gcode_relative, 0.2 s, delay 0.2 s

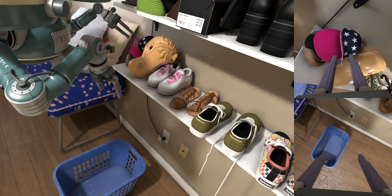R 329 -47 1014, 16 38 -91, 93 -37 1, 80. L 295 509 1098, 79 22 -58, 62 -24 75, 30. Camera 498 -675 1421, -3 84 -55, 99 11 12

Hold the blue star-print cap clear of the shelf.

T2 G91 G1 X14.2 Y5.4 Z-11.8 A0.1 B0.6 C-0.4 S30.2
